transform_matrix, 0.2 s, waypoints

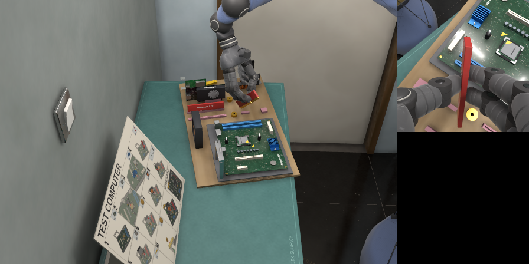R 806 -115 916, -37 41 -84, 73 68 1, 1, tips 0 -11 176, 15 12 177, -15 12 177. Base. Camera 831 1217 1939, 8 -74 -67, -100 -9 -3
matrix: -0.572 0.734 -0.366 0.806 0.610 0.679 0.409 -0.115 0.548 0.011 -0.836 0.916; gripper: 0.001; thumb: 0.000 -0.011 0.176; index: 0.015 0.012 0.177; middle: -0.015 0.012 0.177
base: 0.000 0.000 0.000

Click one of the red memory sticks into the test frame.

matrix: -0.786 0.546 -0.290 0.807 0.513 0.838 0.189 -0.108 0.347 0.000 -0.938 0.916; gripper: 0.000; thumb: 0.000 0.013 0.162; index: 0.015 -0.007 0.168; middle: -0.015 -0.007 0.168
base: 0.000 0.000 -0.001
